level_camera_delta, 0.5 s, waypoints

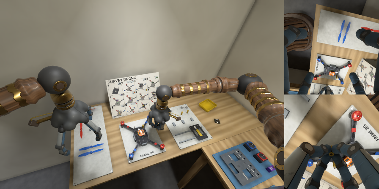R 140 733 509, 1 100 0, -96 1 -26, 7, tips 0 -14 178, 14 0 178, 0 12 178, -13 0 179. L -240 532 318, 0 100 0, -97 0 23, 150, tips 0 85 179, 85 0 179, 0 -85 179, -85 0 179. Base. Camera 852, 4 68 74, 100 -6 0

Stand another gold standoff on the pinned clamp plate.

R445492445500520500493t500505497i492501496m499493496r508500496 L499500500500500500501t500500500i500500500m500500500r500500500 B500500500
